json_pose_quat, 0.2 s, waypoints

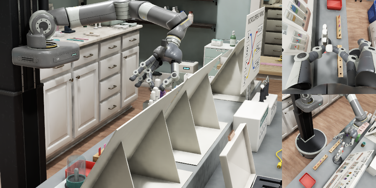R 715 -118 1072, -2 -61 -79, -100 -4 6, 17, tips 0 -21 175, 30 97 176, 0 19 178, -30 94 176. Camera 1469 -1715 1536, -44 85 -27, 88 47 2
{"arm": {"position": [0.715, -0.118, 1.072], "rotation": [0.244, 0.691, -0.647, 0.210], "gripper": 0.017, "thumb": [0.000, -0.021, 0.175], "index": [0.030, 0.097, 0.176], "middle": [0.000, 0.019, 0.178], "ring": [-0.030, 0.094, 0.176]}}

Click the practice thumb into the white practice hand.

{"arm": {"position": [0.727, -0.118, 1.033], "rotation": [0.241, 0.692, -0.646, 0.213], "gripper": 0.002, "thumb": [0.000, -0.006, 0.169], "middle": [0.000, -0.005, 0.168]}}
